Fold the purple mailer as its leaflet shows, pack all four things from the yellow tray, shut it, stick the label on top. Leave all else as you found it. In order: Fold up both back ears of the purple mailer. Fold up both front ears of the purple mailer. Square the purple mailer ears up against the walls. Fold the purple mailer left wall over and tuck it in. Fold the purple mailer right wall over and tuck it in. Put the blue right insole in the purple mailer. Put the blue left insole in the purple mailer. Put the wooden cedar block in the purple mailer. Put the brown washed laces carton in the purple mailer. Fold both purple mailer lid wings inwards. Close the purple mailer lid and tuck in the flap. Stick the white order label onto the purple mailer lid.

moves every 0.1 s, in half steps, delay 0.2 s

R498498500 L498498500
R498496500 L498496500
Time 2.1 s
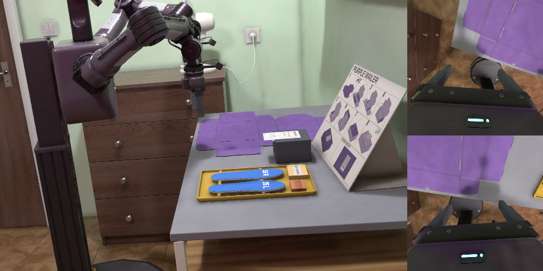C517 R487606680500600500519500402110e459524612 L484598779500600500519500402110e417516812

R498488500e502490502 L498488500e504490496
R498478500e504478502 L498478500e504478498
R496470500e504470502 L496468500e506470499
R496462500e502464502 L496462498e504464498
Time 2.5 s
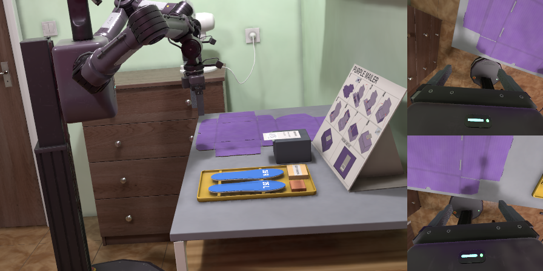C517 R487604680500600500519500402110e459523612 L485596780500600500519500402110e417515812

R498452500e500458502 L498454498e504458496
R498448498e500456504 L498448500e505456494
R498454498e502458504 L498452500e504458496
R498460500e504462504 L498460500e506460499
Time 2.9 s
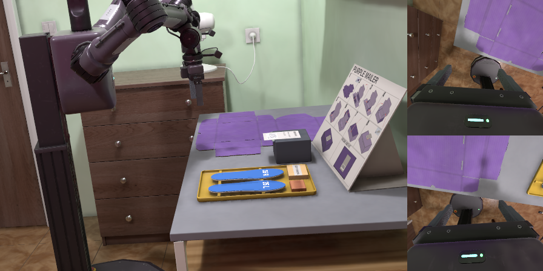C517 R487595680500600500519500402110e459515612 L484587779500600500519500402110e417507812

R498458500e504460504 L498458500e504460496
R498458500e502460504 L498460500e504462496
R498462500e504462504 L496462500e504464498
R498460500e504462502 L496460500e504462498
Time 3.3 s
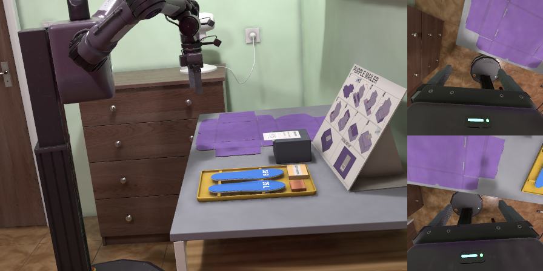C517 R487585680500600500519500402110e459506612 L485577779500600500519500402110e417497811

R498460500e504462502 L498460500e506460497
R496460500e504460502 L498458498e506460497
R496458500e502458502 L498458498e506460497
R498460498e502460502 L498460500e504460496
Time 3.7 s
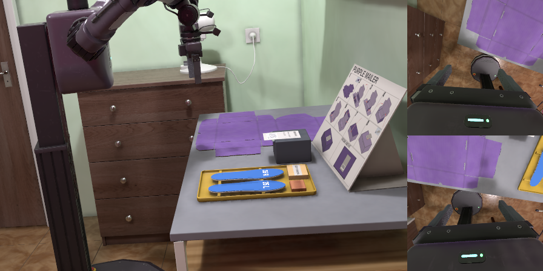C517 R487577680500600500519500402110e459497612 L484568780500600500519500402110e417488812

R498460500e504462504 L496460500e504462496
R498460500e504462504 L496460500e504462498
R498460500e504462502 L498460500e506462499
R496460500e504460502 L498458500e506460497
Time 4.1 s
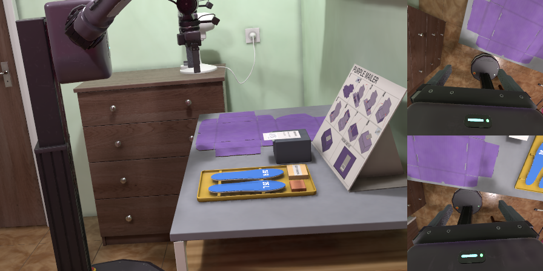C517 R487568680500600500519500402110e459488612 L484559779500600500519500402110e417479811

R496458500e502460504 L498458500e506460497
R498458498e502460504 L496460498e504462496
R498462500e504462504 L496462498e506462497
R498464500e504462504 L498462500e506462499
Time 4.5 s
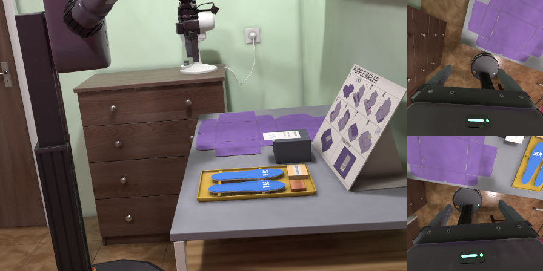C517 R487559680500600500519500402110e459479612 L485550780500600500519500402110e417470812

R498468500e506464503 L498468500e508464499
R498476500e506470503 L498476500e508470499
R496486500e504484502 L496486500e506484499
Le504496496
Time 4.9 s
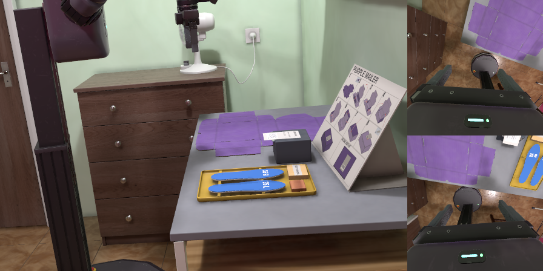C517 R487551680500600500519500402110e459470612 L484543779500600500519500402110e417462812

hold
hold
L498498500
hold
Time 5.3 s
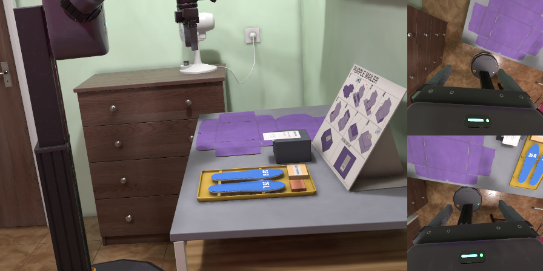C517 R487550680500600500519500402110e459468612 L484542779500600500519500402110e417460812

B502502496
B510511484
B521522467
B530531452
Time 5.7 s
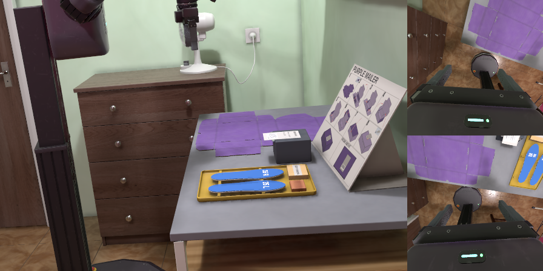C517 R487550679500600500518500402110e459468612 L485542779500600500518500402110e418460812

B535536445
B536536445
R498498500 B531531451
B522522464
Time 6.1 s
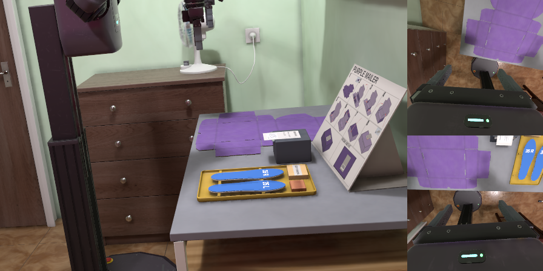C517 R494550680500600500503500400110e457468617 L508542779500600500503500400110e442460820

B510511482
hold
hold
hold
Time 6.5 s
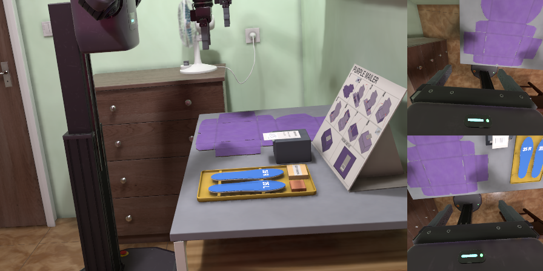C517 R499551680499600500494500400110e453468620 L521542777499600500494500400110e463460824

hold
hold
hold
hold
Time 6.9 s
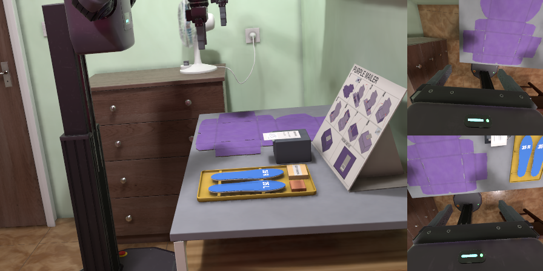C517 R497550679500600500494500400110e454468620 L519542776500600500494500400110e462460824

hold
hold
hold
L500502500
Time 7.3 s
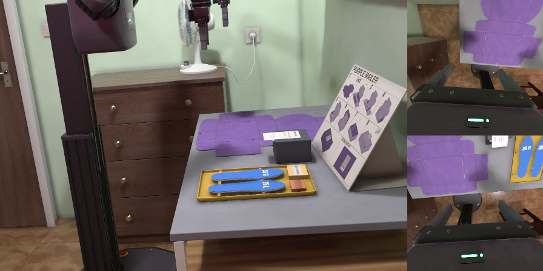C517 R498550679500600500494500400110e454468620 L520542776500600500494500400110e462460824

L504508498500502500500
L507512493498504498500
L507518487496508496500e518518500
L508524481496510496500e524528502
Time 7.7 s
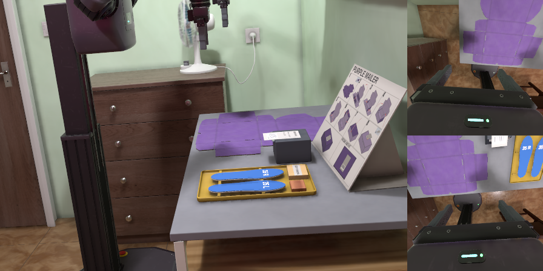C517 R498550679500600500494500400110e454468620 L520543776500600500493500400110e463460824

L512532477497512494500e528532501
L517538473495514493500e528538501
L519544468493514491500e530544503
L521548464491514489500e530550505
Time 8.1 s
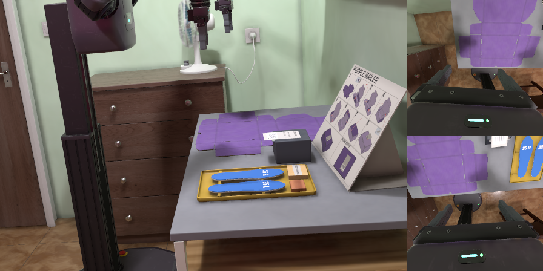C517 R497550679500600500494500400110e454468620 L523549771504600497485497401110e467465825

L521550464489514489500e528556507
L521552464489512487500e525564508
L521552464489510485500e523568508
L523554464487508485500e519572510
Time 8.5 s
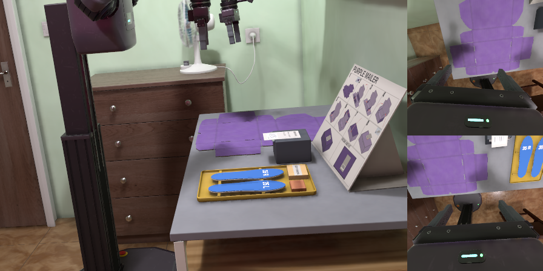C517 R498550679500600500494500400110e454468620 L529561763511599489474492404110e473476826

L523554470487506485500e515574507
L522554476490502483500e509576509
L524552484492498483500e503576510
L523550492492494483500e497572512
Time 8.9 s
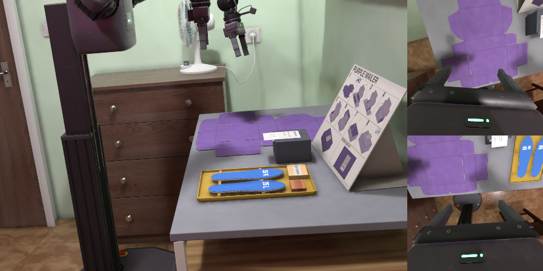C517 R498550679500600500494500400110e454468620 L534573756521596480467487406110e477492828

L520550502494492483500e489570513
L517548512497490486500e487570511
L516546522499488486500e483566508
L513548529501486488500e479560512
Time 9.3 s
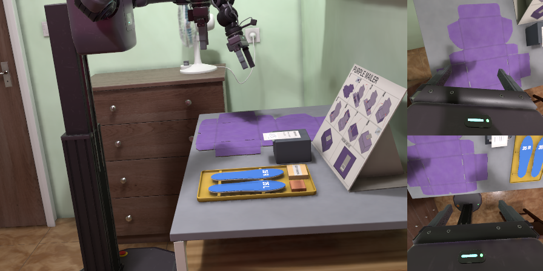C517 R498550679500600500494500400110e454469620 L540585755533591477470487405110e476508831

L511544535503484488500e477554510
L506540539505484490500e475548512
L502538542507486493500e477540508
L500534542507486493500e477536506
